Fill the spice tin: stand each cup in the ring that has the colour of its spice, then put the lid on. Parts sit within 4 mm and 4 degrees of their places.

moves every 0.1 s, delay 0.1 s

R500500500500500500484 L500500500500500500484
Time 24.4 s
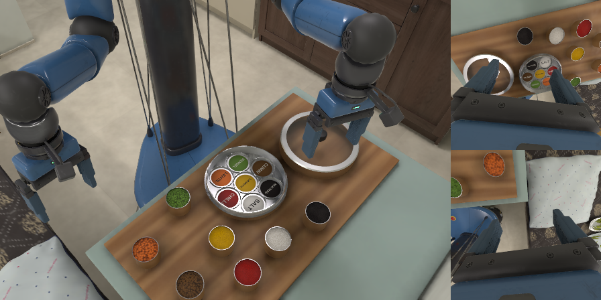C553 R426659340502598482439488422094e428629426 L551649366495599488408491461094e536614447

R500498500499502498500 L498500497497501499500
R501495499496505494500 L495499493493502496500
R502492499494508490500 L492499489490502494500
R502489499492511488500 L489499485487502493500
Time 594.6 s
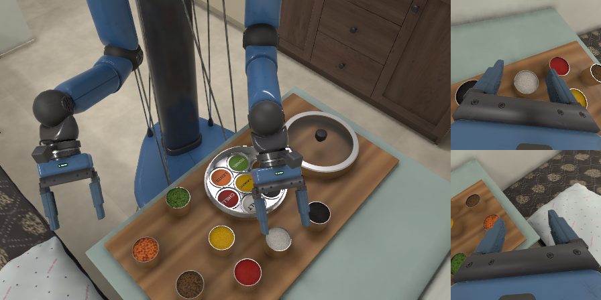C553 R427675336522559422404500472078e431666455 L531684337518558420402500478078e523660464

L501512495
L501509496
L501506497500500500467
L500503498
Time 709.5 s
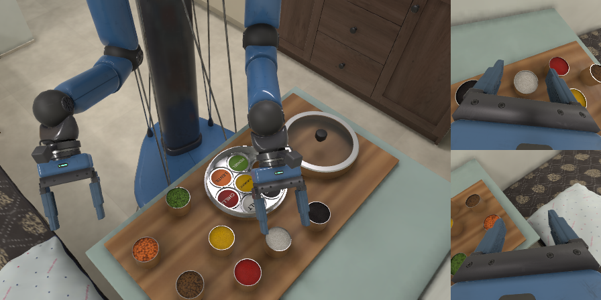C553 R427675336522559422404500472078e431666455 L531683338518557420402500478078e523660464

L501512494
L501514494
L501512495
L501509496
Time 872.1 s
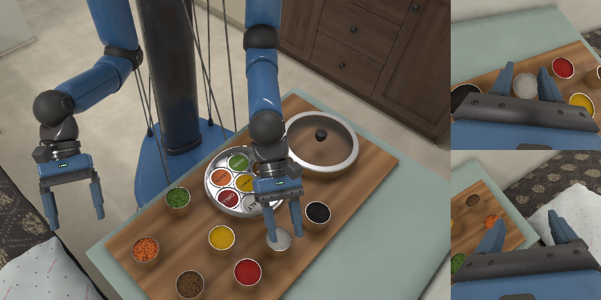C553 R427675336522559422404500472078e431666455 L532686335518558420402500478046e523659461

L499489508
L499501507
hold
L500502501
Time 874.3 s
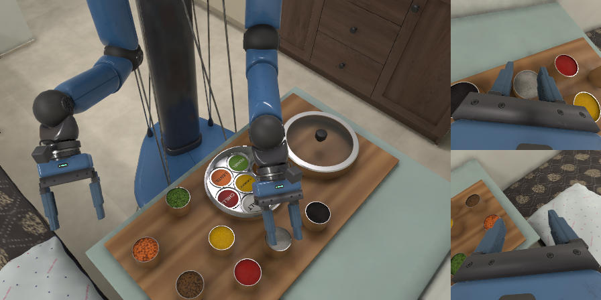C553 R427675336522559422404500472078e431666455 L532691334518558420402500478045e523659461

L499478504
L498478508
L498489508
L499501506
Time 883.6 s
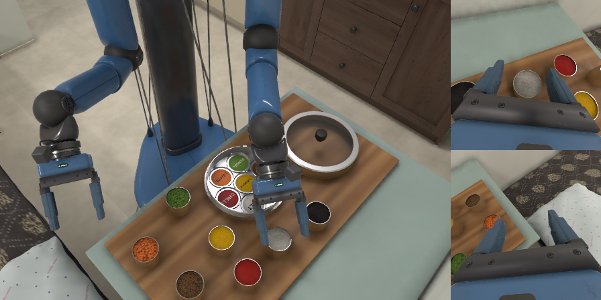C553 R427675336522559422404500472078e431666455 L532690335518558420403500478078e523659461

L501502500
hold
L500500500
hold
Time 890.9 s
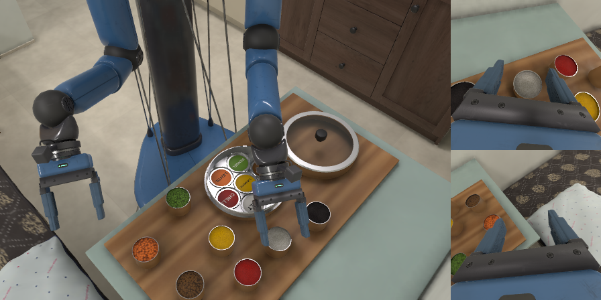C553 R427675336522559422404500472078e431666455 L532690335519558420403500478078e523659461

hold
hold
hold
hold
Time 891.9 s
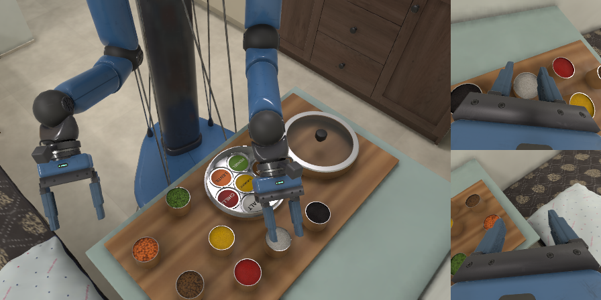C553 R427675336522559422404500472078e431666455 L532686335519558420403500478045e523659461

L498489507
L499501506
L500504504
hold
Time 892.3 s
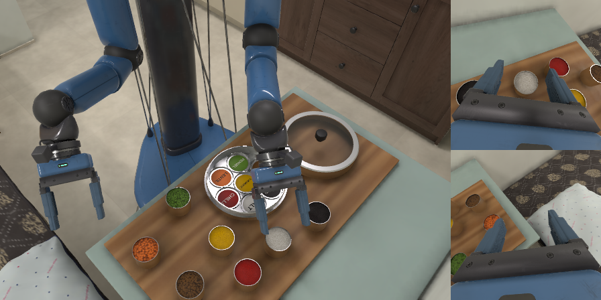C553 R427675336522559422404500472078e431666455 L531683338518558420403500478078e523660464

hold
hold
L501506497
L501513494
L501514493
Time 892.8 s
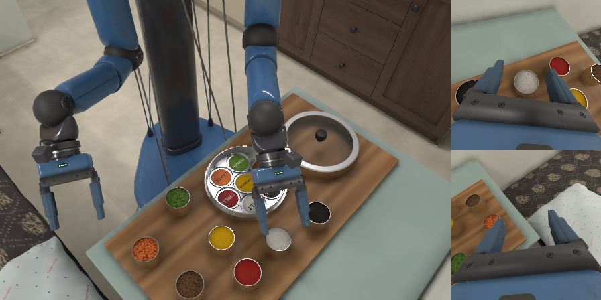C553 R427675336522559422404500472078e431666455 L531684337519558420403500478078e523660464

L501512494
L501509496
L501506498500500501467
L500503499
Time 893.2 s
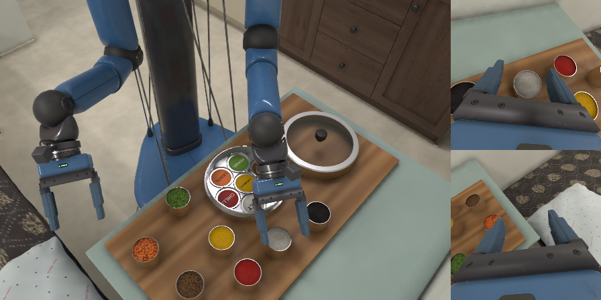C553 R427675336522559422404500472078e431666455 L532690335519558420403500478078e523659462

L500502499
hold
hold
hold
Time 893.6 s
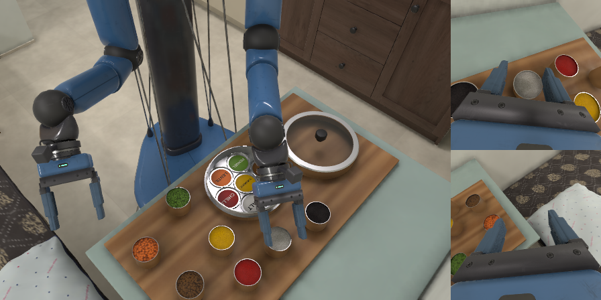C553 R427675336522559422404500472078e431666455 L532691334518558421403500478057e523659461

hold
hold
hold
L500492500
L500484501500500500533
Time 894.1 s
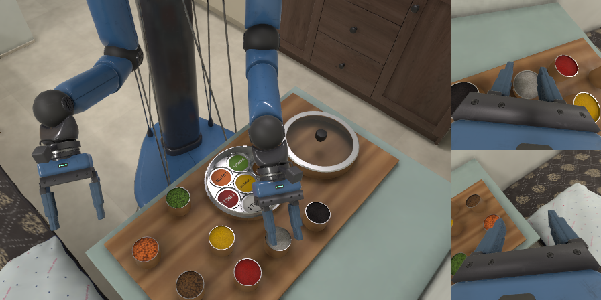C553 R427675336522559422404500472078e431666455 L532691334518558421403500478045e523659461

L499478505
L498478508
L498489508
L499501506
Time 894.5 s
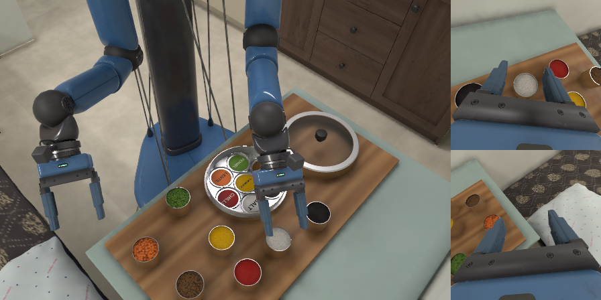C553 R427675336522559422404500472078e431666455 L531682337518558420403500478072e523659462

L500504503
L500502501
hold
hold
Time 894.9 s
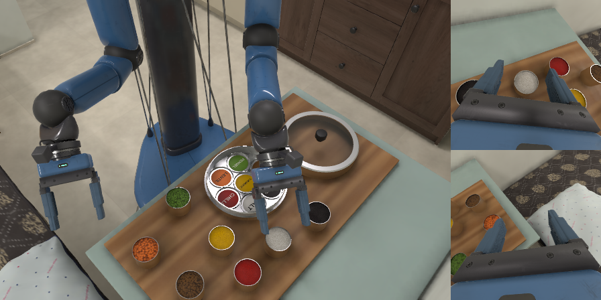C553 R427675336522559422404500472078e431666455 L531683338518558420403500478078e523660464

L500506498
L501513495
L501514493
L501512494
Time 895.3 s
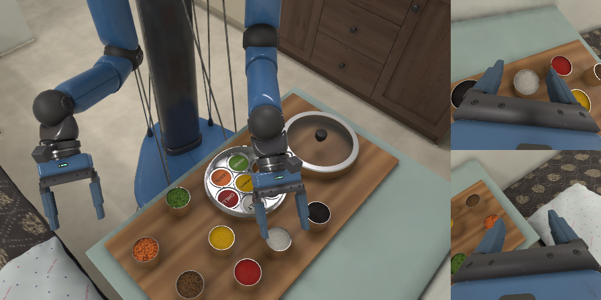C553 R427675336522559422404500472078e431666455 L532687336518558421403500478078e523659463

L501509496
L501506498500500500467
L500503499
L500502499
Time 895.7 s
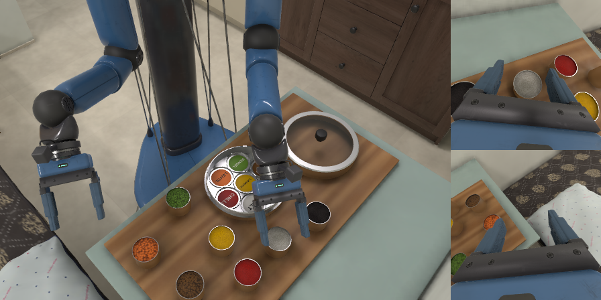C553 R427675336522559422404500472078e431666455 L532690335518558421403500478078e523659461

hold
hold
hold
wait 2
L500492501
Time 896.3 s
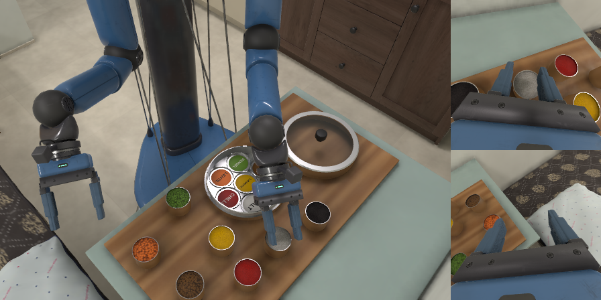C553 R427675336522559422404500472078e431666455 L532691334518558421403500478045e523659461

L499484501500500500533
L499479504
L499478507
L499489508
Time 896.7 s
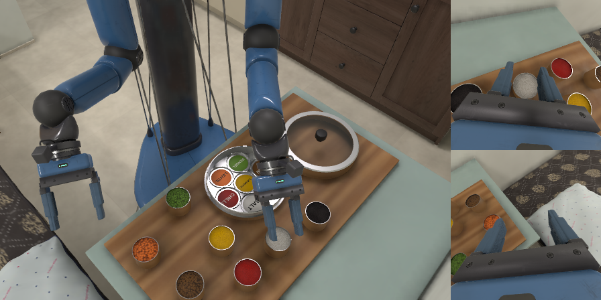C553 R427675336522559422404500472078e431666455 L532685335518558421403500478052e523659461

L499501506
L499504503
L500502501
hold
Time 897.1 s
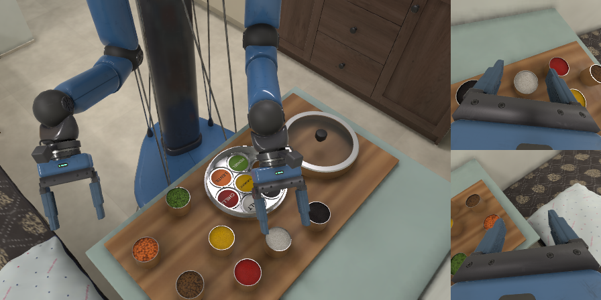C553 R427675336522559422404500472078e431666455 L531683338518558420403500478078e523660464

hold
L500506498
L501512495
L501514494
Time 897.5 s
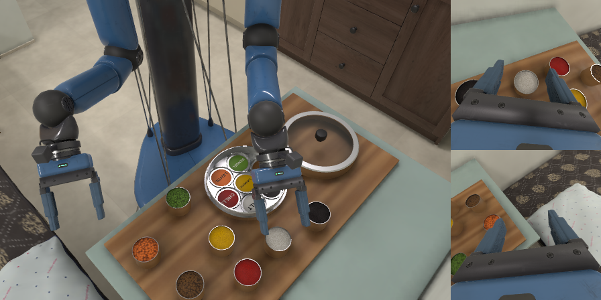C553 R427675336522559422404500472078e431666455 L531684338518558421403500478078e523660463

L501512494
L501509495
L501506497500500500467
L500503499
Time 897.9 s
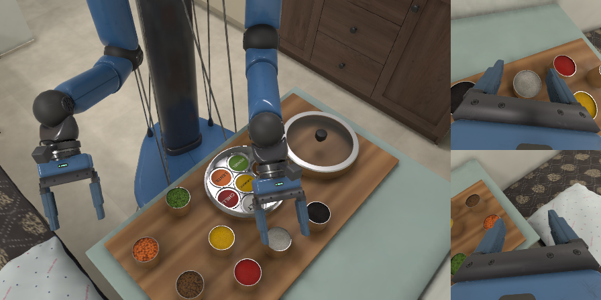C553 R427675336522559422404500472078e431666455 L532690335518558421403500478078e523659461

L500502500
hold
hold
hold
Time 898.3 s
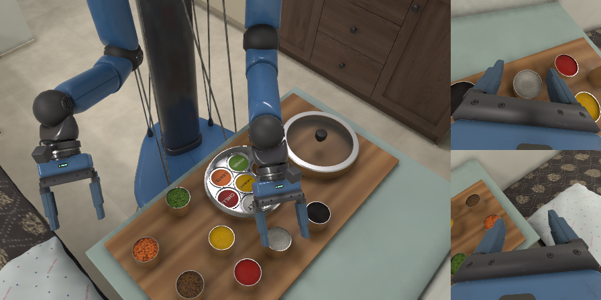C553 R427675336522559422404500472078e431666455 L532691335518558421403500478078e523659461

hold
hold
hold
hold
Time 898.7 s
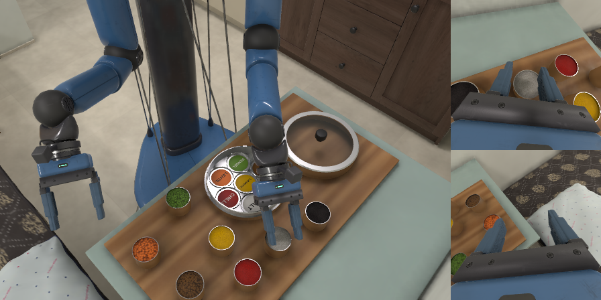C553 R427675336522559422404500472078e431666455 L532691335518558421403500478045e523659461

L500492500
L500484501500501500533
L499478504
L498478508
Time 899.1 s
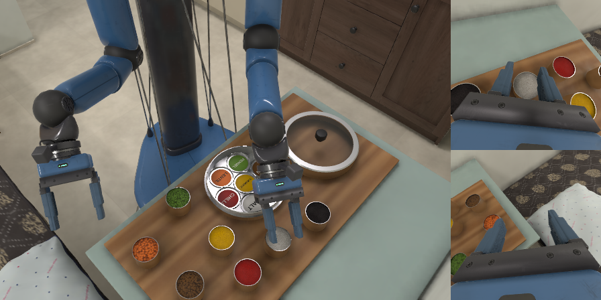C553 R427675336522559422404500472078e431666455 L532688335518558420402500478045e523659461

L498489508
L499501506
L500504503
L500502501
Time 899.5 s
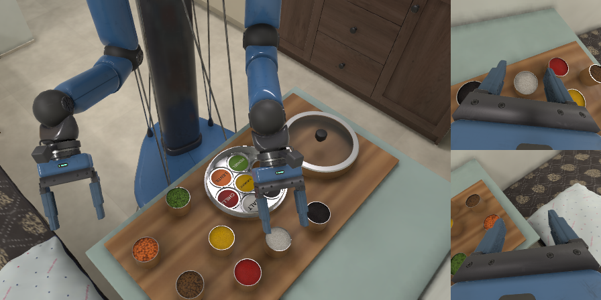C553 R427675336522559422404500472078e431666455 L531682338518558421402500478069e523660464

hold
hold
hold
hold
L500506497
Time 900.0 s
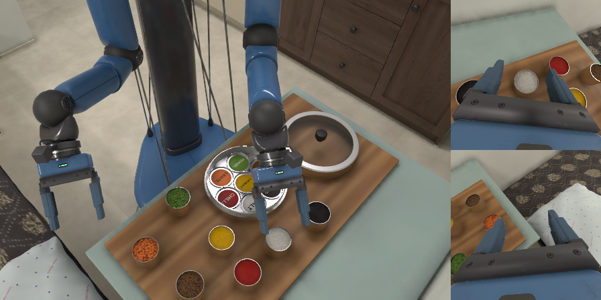C553 R427675336522559422404500472078e431666455 L531683338518558420402500478078e523660464

L501513494
L501514493
L501512494
L501509496
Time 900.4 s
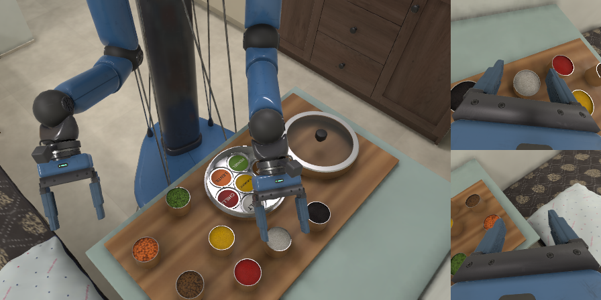C553 R427675336522559422404500472078e431666455 L531688336517558420402500478078e523659462

L501506498500500500467
L500503499
L500502499
hold
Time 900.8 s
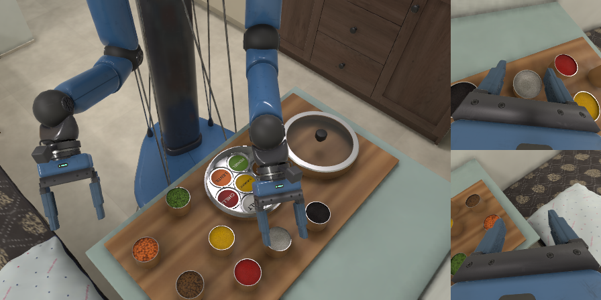C553 R427675336522559422404500472078e431666455 L532691335518558421402500478063e523659461

hold
hold
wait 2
L500492501
L500484501499500500533
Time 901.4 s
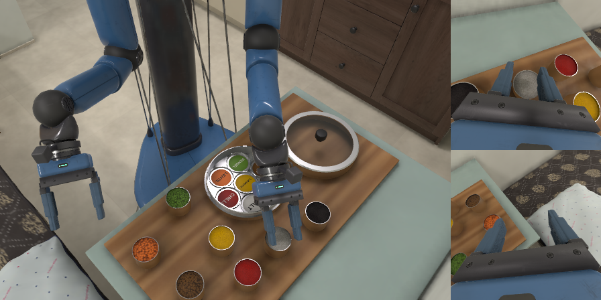C553 R427675336522559422404500472078e431666455 L532691334518558421402500478045e523659461

L499478504
L499478508
L499489508
L499501506
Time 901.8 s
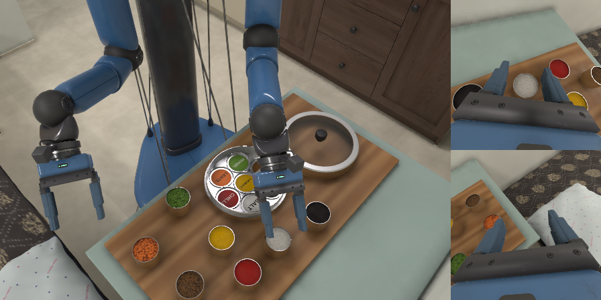C553 R427675336522559422404500472078e431666455 L532683336518557420402500478067e523659463

L499505503
hold
hold
hold
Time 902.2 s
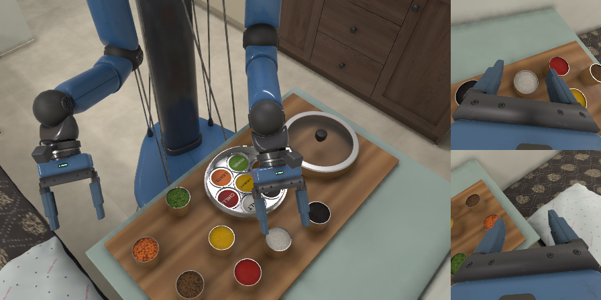C553 R427675336522559422404500472078e431666455 L531683338518557420402500478078e523660464

L501506498
L501512495
L501514494
L501512494
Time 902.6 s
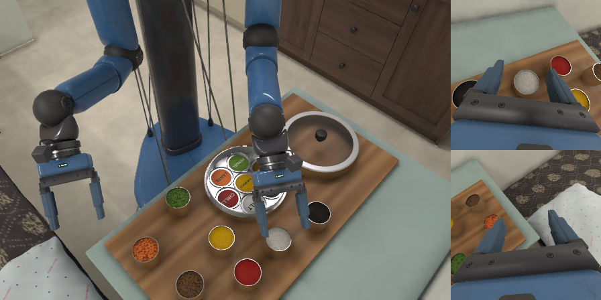C553 R427675336522559422404500472078e431666455 L531686337518557420402500478078e523660463

L501509496
L501505498500500500467
L500503499
L500502499
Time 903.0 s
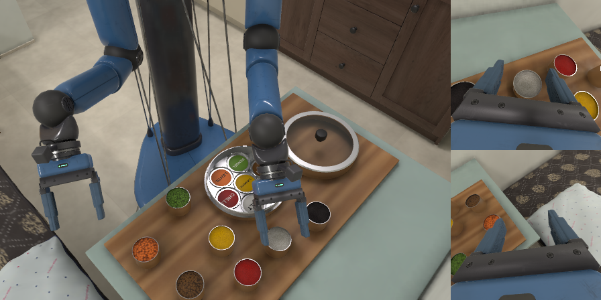C553 R427675336522559422404500472078e431666455 L532690335518557420402500478078e523659462

hold
hold
hold
hold
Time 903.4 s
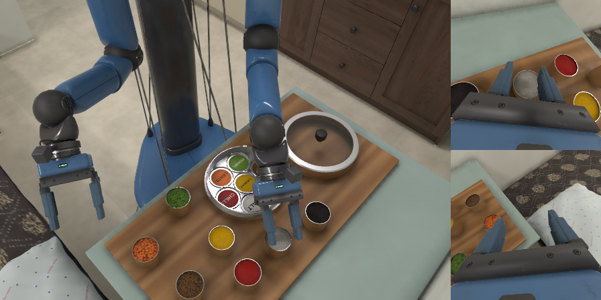C553 R427675336522559422404500472078e431666455 L532691334518557420402500478045e523659461

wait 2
L500492500
L500484501500500500533
L499479504
L499479507
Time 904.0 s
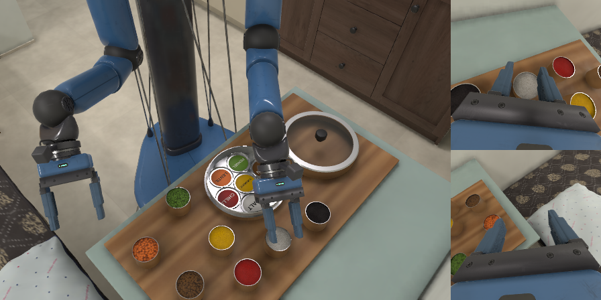C553 R427675336522559422404500472078e431666455 L532689334517557420402500478045e523659461

L498489508
L498501506
L500504503
L500502501
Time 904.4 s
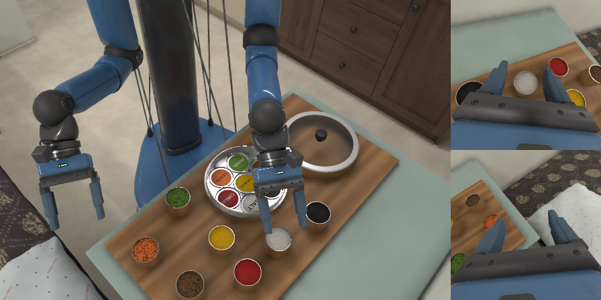C553 R427675336522559422404500472078e431666455 L531683338518557420402500478072e523660464

hold
hold
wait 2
L501506497
L501512495
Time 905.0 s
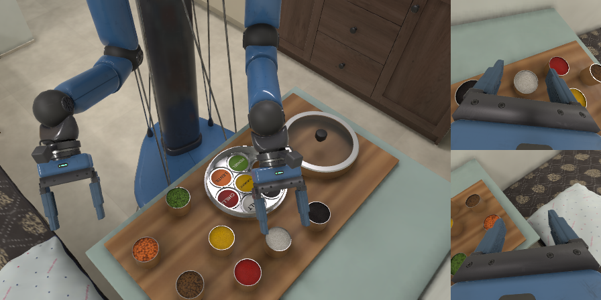C553 R427675336522559422404500472078e431666455 L531683338518557420402500478078e523660464

L502514494
L501512494
L501509496
L500506498500500500467
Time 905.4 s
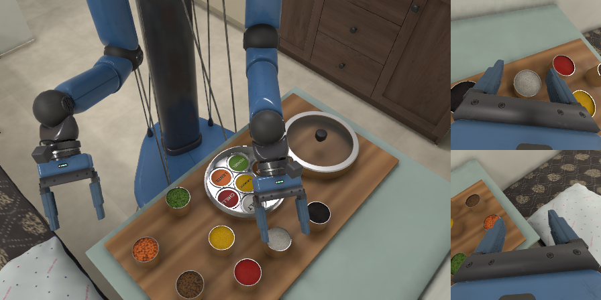C553 R427675336522559422404500472078e431666455 L532689335518558420402500478078e523659462

L500503499
L500502499
hold
hold
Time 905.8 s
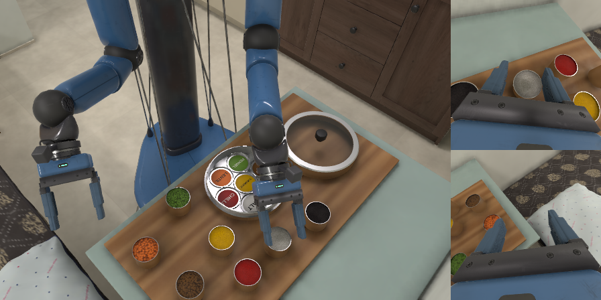C553 R427675336522559422404500472078e431666455 L532691335518558420402500478055e523659461

hold
hold
hold
L500492500
L500484501500500500533
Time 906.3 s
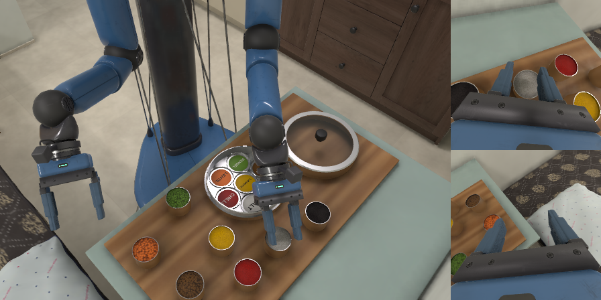C553 R427675336522559422404500472078e431666455 L532691335518558420402500478045e523659461

L499478504
L499478508
L498489508
L498501506
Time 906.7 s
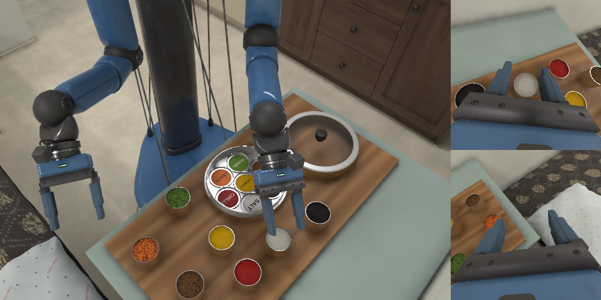C553 R427675336522559422404500472078e431666455 L532682337518557420402500478059e523659462

L499504503
L500502501
hold
hold
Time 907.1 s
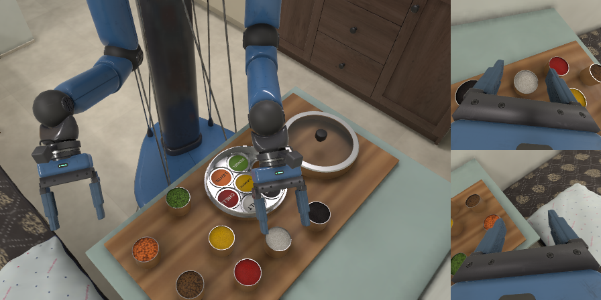C553 R427675336522559422404500472078e431666455 L531683338518558420402500478078e523660464

L501506498
L501512495
L501514493
L501513494
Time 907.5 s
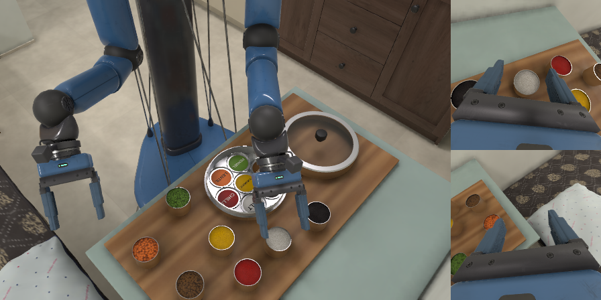C553 R427675336522559422404500472078e431666455 L531687336518558420402500478078e523660463

L501509496
L501505497500500500467
L501503498
hold
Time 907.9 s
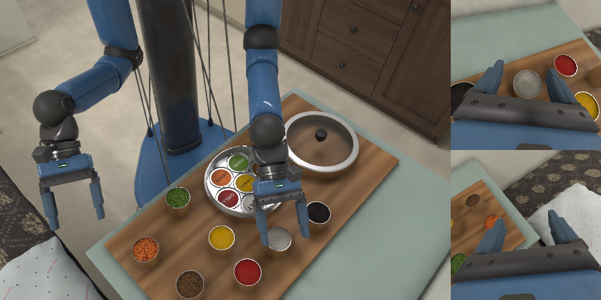C553 R427675336522559422404500472078e431666455 L532690335518558420402500478078e523659461

hold
L500500500
hold
hold
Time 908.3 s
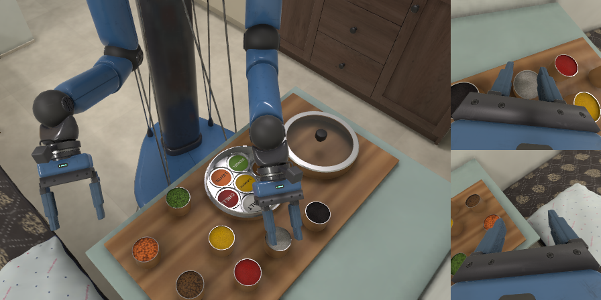C553 R427675336522559422404500472078e431666455 L532691334518558420402500478045e523659461

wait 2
L500492501
L499484501500500500533
L499479504
L498478507
